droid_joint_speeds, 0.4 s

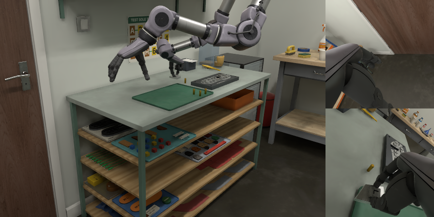R joints 14 7 56 -16 -103 145, 352 -426 931, -4 -4 -100, -84 -54 6, 9, tips 14 29 124, 22 60 126, 5 45 63, -12 42 56, -28 39 51. L joints 22 22 85 23 -70 -2, 593 423 1132, 0 0 -100, -100 0 0, 96, tips 15 12 123, 26 -105 124, 5 -106 125, -16 -106 122, -40 -102 103. Torso joints 727. Base. Camera 532 1420 1389, -5 -94 -35, -100 5 1

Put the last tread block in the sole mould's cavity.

[0.01, 0.01, 0.00, 0.00, 0.00, 0.00, 1.00, 0.000, 0.000, 0.000, 0.000, 0.000, 0.000, 0.000, 0.000, 0.000, 0.000, 0.000, 0.000, 0.000, 0.000, 0.000, 0.00, -0.01, 0.00, -0.01, 0.00, 0.00, 0.00, 0.000, 0.000, 0.000, 0.000, 0.000, 0.000, 0.000, 0.000, 0.000, 0.000, 0.000, 0.000, 0.000, 0.000, 0.000, 0.000, 0.020, -0.024, 0.001]
